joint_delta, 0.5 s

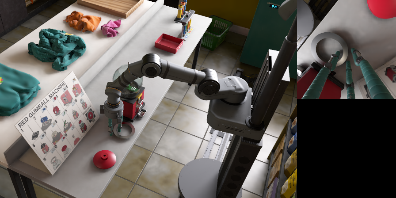R joints -29 15 67 75 -12 45 13, 629 188 15, -1 0 -100, 17 99 -1, 45. Torso joints 778. Base. Camera 246 1312 1362, 13 -72 -68, -96 -25 8

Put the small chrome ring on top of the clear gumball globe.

R499501498504501497500468 B500500500
